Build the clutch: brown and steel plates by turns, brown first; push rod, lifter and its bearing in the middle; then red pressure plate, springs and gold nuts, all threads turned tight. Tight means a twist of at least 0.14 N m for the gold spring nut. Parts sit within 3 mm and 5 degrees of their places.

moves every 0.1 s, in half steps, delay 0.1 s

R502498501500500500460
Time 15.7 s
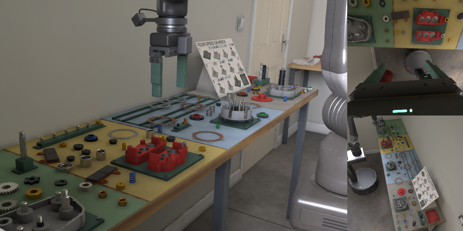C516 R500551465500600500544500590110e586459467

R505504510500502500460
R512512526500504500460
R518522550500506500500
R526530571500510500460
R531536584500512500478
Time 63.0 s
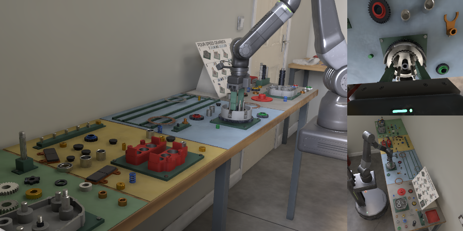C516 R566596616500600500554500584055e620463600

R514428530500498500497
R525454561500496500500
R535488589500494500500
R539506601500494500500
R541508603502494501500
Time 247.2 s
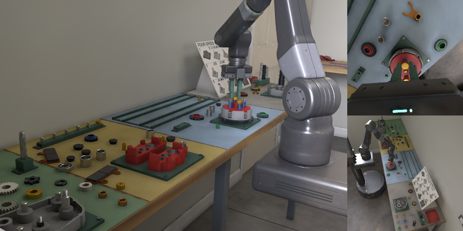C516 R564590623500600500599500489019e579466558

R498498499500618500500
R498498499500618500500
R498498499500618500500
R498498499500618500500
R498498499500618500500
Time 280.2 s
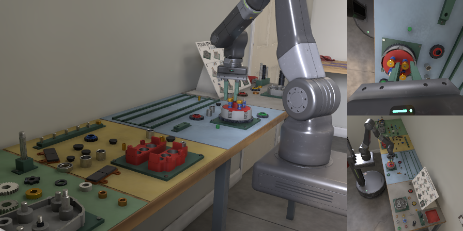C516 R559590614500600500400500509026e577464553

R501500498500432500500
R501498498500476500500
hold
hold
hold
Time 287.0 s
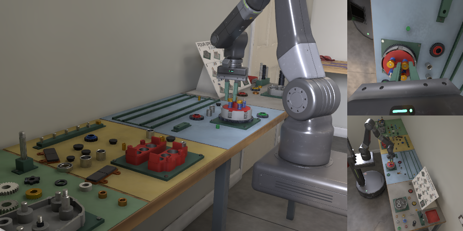C516 R559591614500600500406500535019e577464553

R501498498500548500500
R501498498500590500500
R501498498500610500500
R501498498500612500500
R501498498500612500500
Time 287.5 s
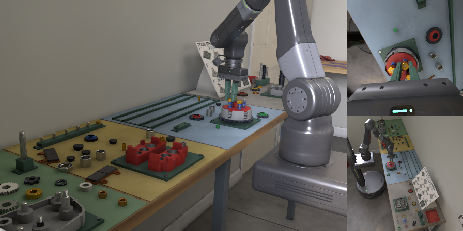C516 R559591614500600500449500586019e577464553

R501498498500614500500
R501498498500614500500
R501498498500612500500
R501498498500612500500
R501498498500614500500
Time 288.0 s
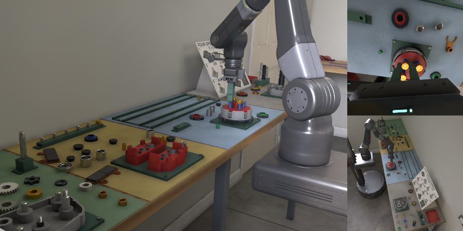C516 R559591614500600500559500580019e577465553

R501498498499614502500
R499498497499612502500
R499498497500612500500
R499498497500612500500
R499498497500614500500
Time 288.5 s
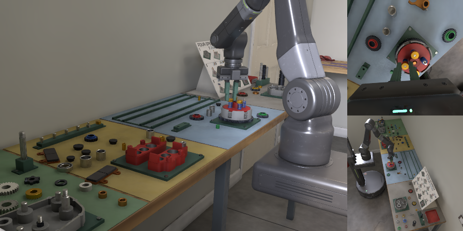C516 R559591614500600500600500497019e577465553

R499498497500614500500
R499498497500612500500
R499498497500612500500
R499498497500612500500
R499498497500614500500
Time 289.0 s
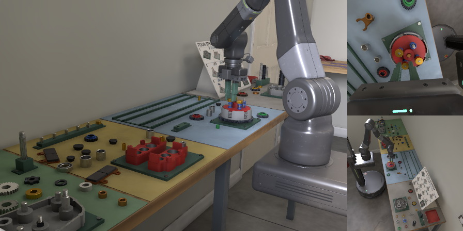C516 R559591614500600500546500411019e577465553

R499498497500614500500
R499498497500612500500
R499498497500612500500
R499498497500606500510
R498498499500566500507
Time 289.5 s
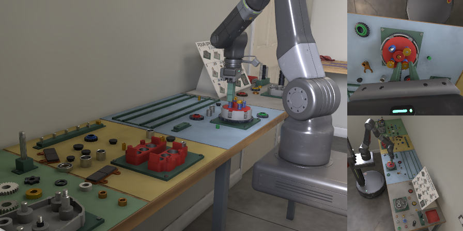C516 R559591614500600500445500417019e577465553

hold
R498498499502504501500
hold
hold
hold
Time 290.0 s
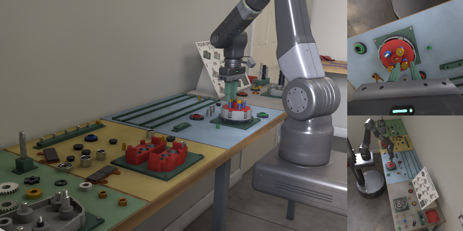C516 R559591614500600500429500429026e577465553

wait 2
R502480497500490500500
R501462498500476500500
R501460498500444500500
R501468498500412500500
R501472498500396500500
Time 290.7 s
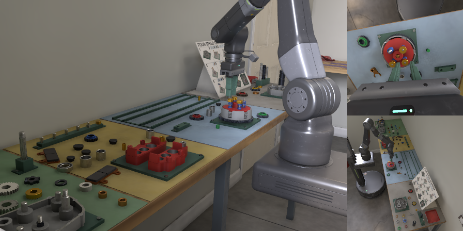C516 R559584614500600500455500411026e580462549

R499472497500390500500
R499472497501390498500
R501474498501390498500
R501474498500390500500
R500472500500390500500
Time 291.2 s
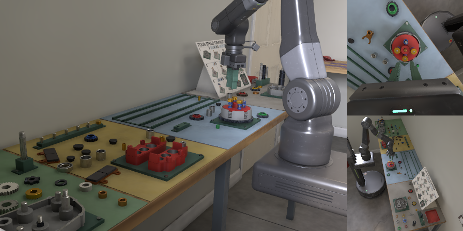C516 R559576614500600501562501421026e583461544

R501474498500392500500
R499476497500398500500
R499480497500418500500
R500486500500444500500
R501492498500472500500
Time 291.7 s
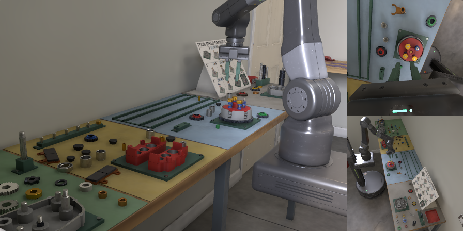C516 R559570614499600500599501488026e585460542

hold
hold
hold
B500498500
B500492500
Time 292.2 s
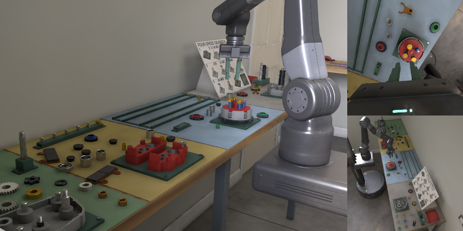C516 R559570614499600500600501496026e585460542

R500500500 B499482500
B499473501
B499465501
B498457501
B498450500
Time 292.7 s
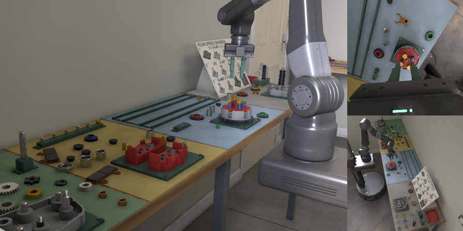C516 R569570629500600500600500496026e594460555

B498444501
B498440501
B498436501
B497433501
B497431501
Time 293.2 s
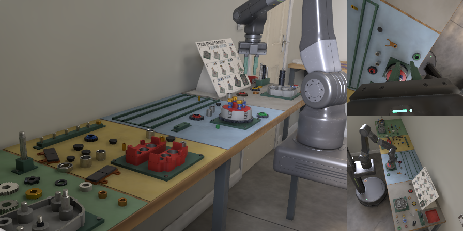C516 R587570655499600500600501496026e613460582

B497431501
B498433501
B498435501
B498438501
B498443501
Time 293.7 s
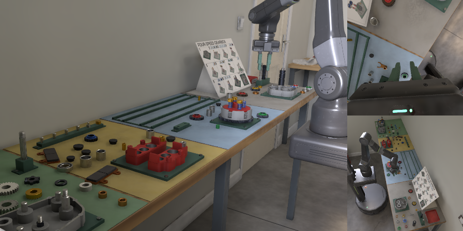C516 R607570685499600500600501496026e634460612

B498449501
B498455501
B499462501
B499470501
B499479500
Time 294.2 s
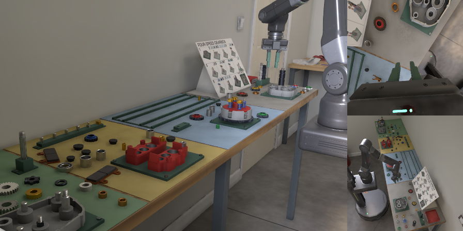C516 R621570705499600500600501497026e647460631

B499488500
hold
hold
hold
hold
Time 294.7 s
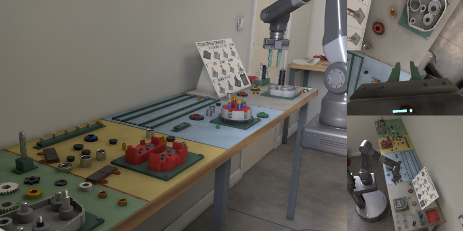C516 R622570706499600500600501497026e649460633

hold
hold
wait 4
R504502517500496500505
R506506539498490499500
R506510568499482497500
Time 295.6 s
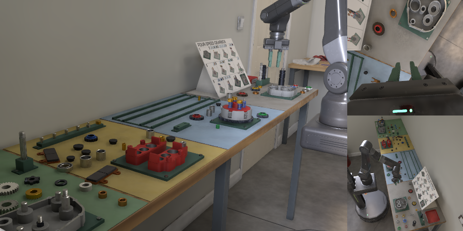C516 R622570708500600500600500499026e647461637

R506512590501476498500
R510514599500474500500
R511514602502472501500
R511514602502472501500
R509514601500474500500
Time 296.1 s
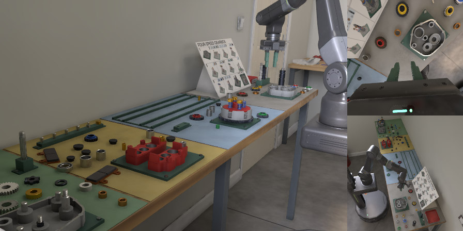C516 R625575737500600500597500525031e642470658

R509514601500474500500
R511514602503472499500
R512514600503472499500
R509514601502474501500
R509514601502474501500
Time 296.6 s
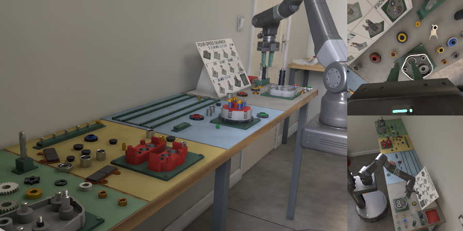C516 R627579763500600499588500547031e639487680

R510516599502474501500
R510528592503474499500
R509546582503478499500
R504570553500486500500
R503586525500494500500
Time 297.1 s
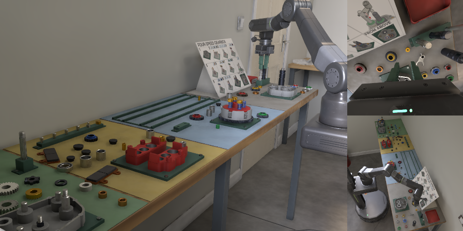C516 R629591789500600499575500566031e638511699

R500572507
R501548498
R500522496
hold
hold
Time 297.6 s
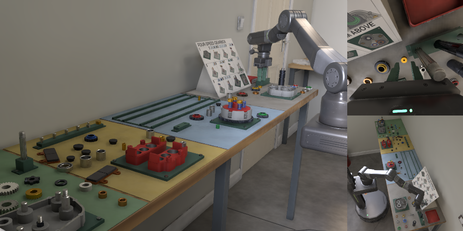C516 R629603790500600500575500567031e637516702

hold
hold
hold
R500496496
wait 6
R499510497502498501500
R498520499
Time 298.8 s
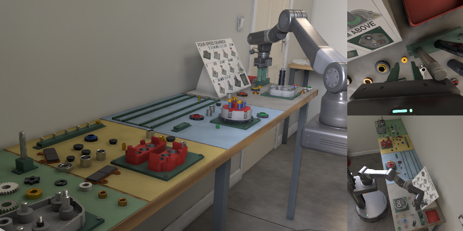C516 R629603790500600500574500567031e637516702

R497528498
R497532498
R499530497
R501522498
hold
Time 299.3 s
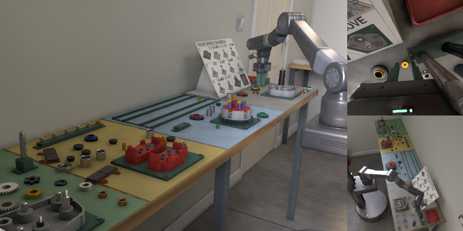C516 R628611790500600500574500567031e637519703

R499502497
R499502497500500500469
hold
hold
hold
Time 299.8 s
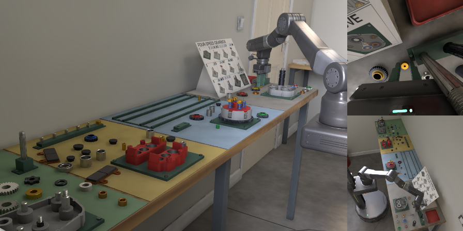C516 R628612790500600501574500567019e637520703

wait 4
R500478496
R500454496
R502420497
R500400496
R494396480
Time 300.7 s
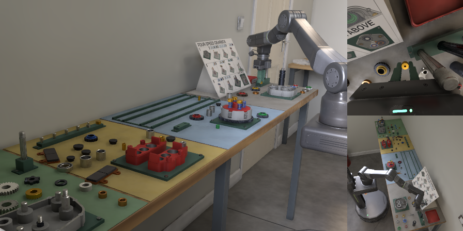C516 R628596790500600501574500567019e638513700

R485410460
R476442430
R468474406500496500500
R462492392500482500500
R463496391500464500500
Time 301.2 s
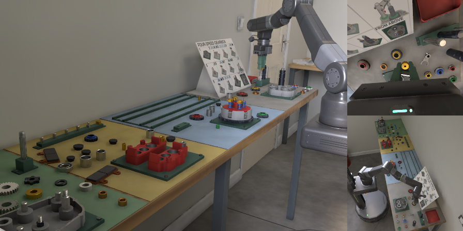C516 R622584773500600501572499569019e636491684

R464498394498444499500
R464498394498430499500
R462498392500424500500
R462498392500422500500
R462498392498422499500
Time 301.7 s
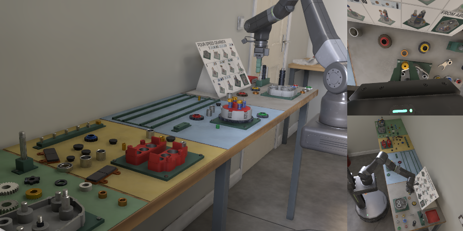C516 R611584741500600501513499599019e634476665

R462498392498424499500
R464498394500424500500
R465500392500422500500
R464500394500422500500
R464498394497422501500
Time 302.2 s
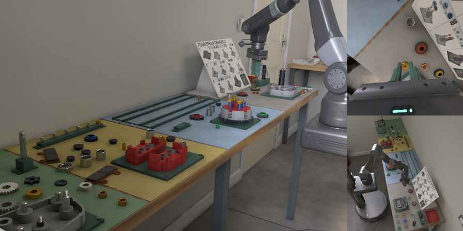C516 R602584715500600501449499586019e633467647

R464498394497422501500
R462500392500422500500
R462500392500424500500
R464498394500424500500
R463498395499422502500
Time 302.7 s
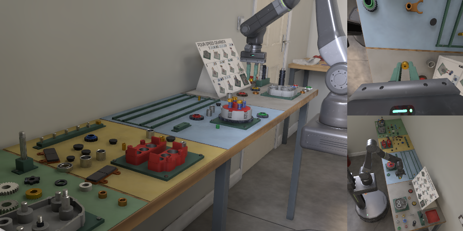C516 R592584686500600501404500529019e634462630

R463500395497422501500
R463500395498422499500
R463500395500424500500
R464500394499424502500
R466500395497422501500
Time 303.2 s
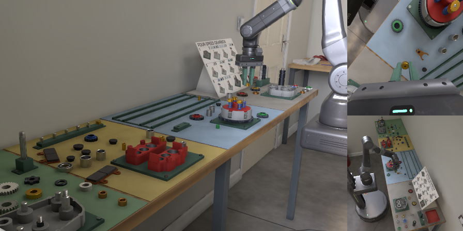C516 R582584657500600501410501456019e636460618

R468500394498422499500
R474502393498424499500
R482504391497426501500
R486506396499430502500
R491504418499444502500
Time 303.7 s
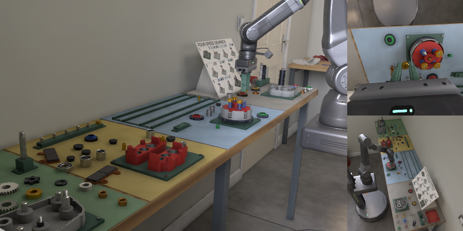C516 R575585627500600501462501407019e636459608

R496504443498462499500
R497502472498480499500
hold
hold
hold
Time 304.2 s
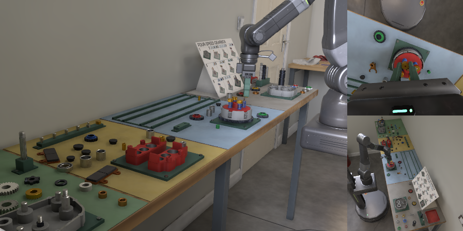C516 R574586617500600501486501401019e636459606

hold
hold
R502500501
R502500504
R502500504
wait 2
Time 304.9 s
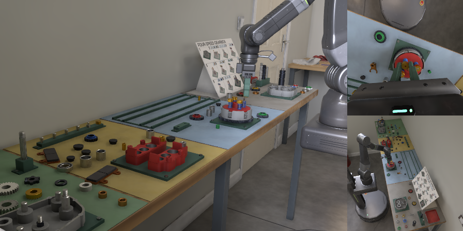C516 R574586617500600501486501401019e636459606

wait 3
R494504501499500502500
R490508501
R493510500
R500510500
R502512501
R502512501
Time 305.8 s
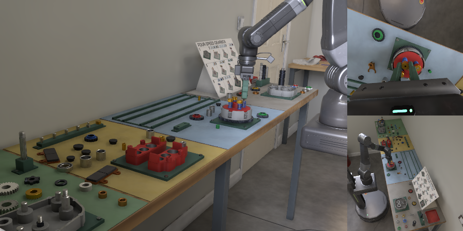C516 R573589617500600500486500401019e632460606

hold
R502502501
hold
hold
R502502501500550500500
R503502499500600500500
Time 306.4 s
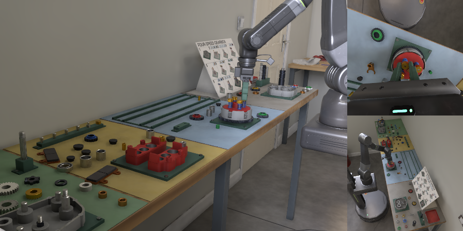C516 R573590617500600500481500402019e632461606

R501502498500618500500
R501502498498618499500
R501502498498620499500
R500502500500620500500
R500502500500620500500
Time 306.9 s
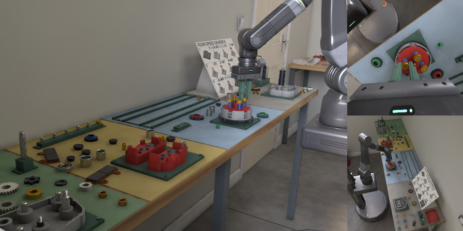C516 R573590617500600500404500472019e632461606

R500502500498620499500
R500502500498620499500
R500502500500620500500
R500502500500620500500
R500502500500620500500
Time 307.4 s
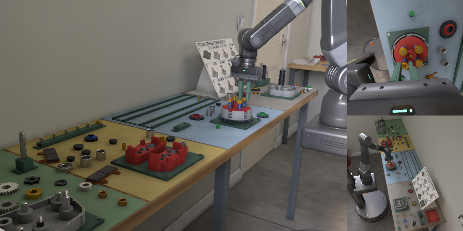C516 R572590617500600500433500574019e631461606

R500502500500620500500
R500502500500620500500
R500502500498620499500
R500502500499620502500
R499502502499620502500
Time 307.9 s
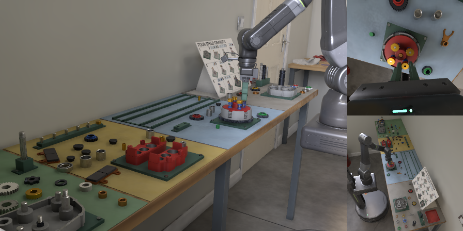C516 R572590617500600500548500588019e631461606

R499502502500618500500
R502502501500620500500
R502502501500620500500
R502502501500620500500
R502502501500620500500
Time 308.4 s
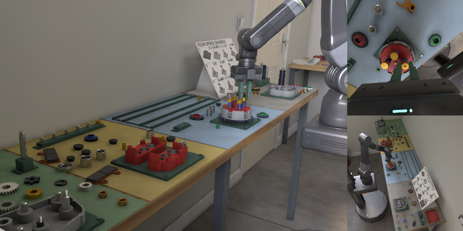C516 R573590617500600500600500507019e631461606

R502502501500620500500
R502502501500620500500
R502502501500620500500
R502502501500612500510
R502502501500570500507
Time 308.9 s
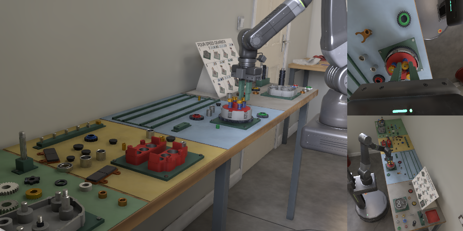C516 R573590617500600500550500414019e631461606

R502502501500526500500
hold
hold
hold
hold
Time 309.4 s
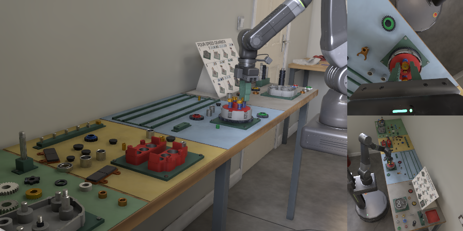C516 R573590617500600500531500405026e631461606

hold
R500498500500450500500
R500498500500400500500
R502498501500384500500
R503500499499382502500
R503500499499382502500
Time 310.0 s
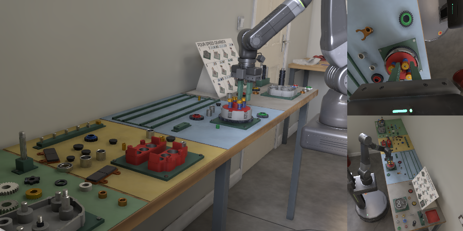C516 R572590617500600500585500447026e631461606

R502498501500382500500
R502498501500382500500
R500500500500382500500
R502500501500382500500
R502498501500382500500
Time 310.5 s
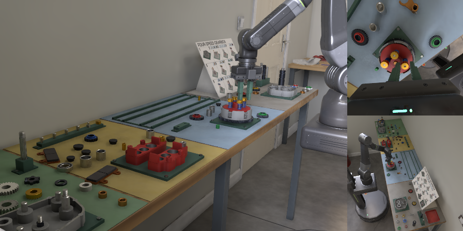C516 R572590617500600500584500554026e631461606

R502498501500382500500
R500500500502382501500
R500500500502382501500
R502500501500380500500
R502498501500380500500
